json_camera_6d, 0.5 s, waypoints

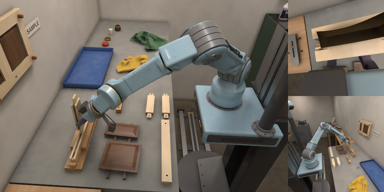R -237 99 832, -69 54 49, 5 -63 77, 43. Base. Camera 745, 2 -77 -63
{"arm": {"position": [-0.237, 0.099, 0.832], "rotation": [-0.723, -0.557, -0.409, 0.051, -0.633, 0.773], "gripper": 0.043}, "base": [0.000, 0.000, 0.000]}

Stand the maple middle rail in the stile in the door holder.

{"arm": {"position": [-0.237, 0.106, 0.839], "rotation": [-0.724, -0.554, -0.411, 0.048, -0.636, 0.770], "gripper": 0.034}, "base": [0.000, 0.000, 0.000]}
